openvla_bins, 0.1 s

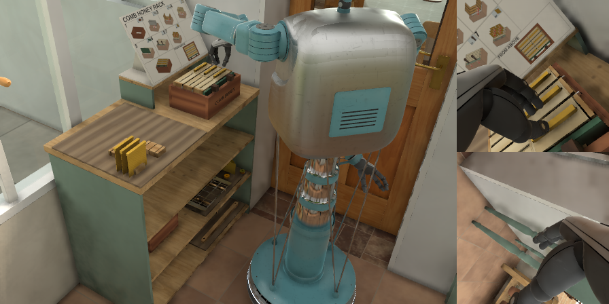R 600 153 1895, 25 90 -35, 84 -2 54, 96, tips 15 -12 123, 21 106 124, 4 106 125. L -33 -386 1992, -4 80 60, 86 34 -39, 18, tips 15 -30 125, 23 -63 125, 7 -64 126. Base. Camera 1822, 3 -81 -58

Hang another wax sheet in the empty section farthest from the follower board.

128 128 128 128 128 128 255 128 128 128 128 128 128 128 128 128 134 126 132 128 130 130 49 128 128 128 128 128 128 128 128 128 127 129 130
